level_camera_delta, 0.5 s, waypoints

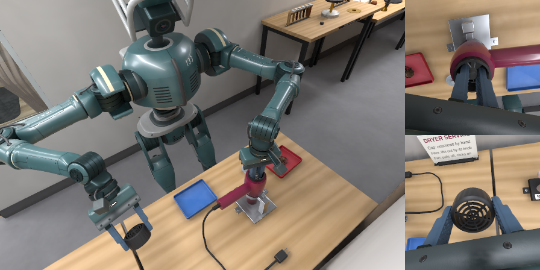R -208 574 214, 44 76 -47, -74 2 -67, 59. L 130 632 420, 0 100 0, -98 0 -22, 13. Base. Camera 812, -5 72 69, 100 7 0

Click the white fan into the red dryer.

R500500500500500500490 L500522501500500500487 B500500500
